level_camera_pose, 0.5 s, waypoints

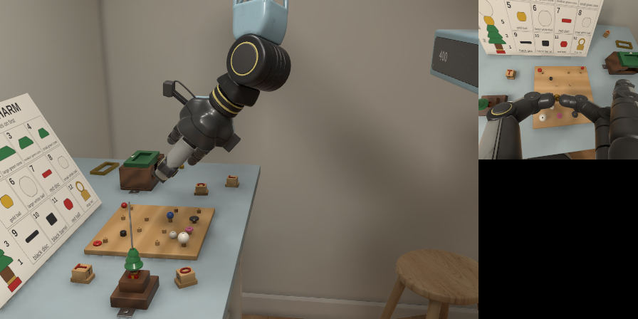R -141 306 869, -63 75 21, 22 -10 97, 6, tips 0 -18 158, 30 110 169, 0 11 160, -30 103 172. Base. Camera 1261, 0 31 95, 100 0 0
R465577467437575521522490597006t500500500i500500500m500500500r500500500 B500500500

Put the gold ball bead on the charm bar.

R462567443452588507498491600000t500504498i500501500m500495497r500496502
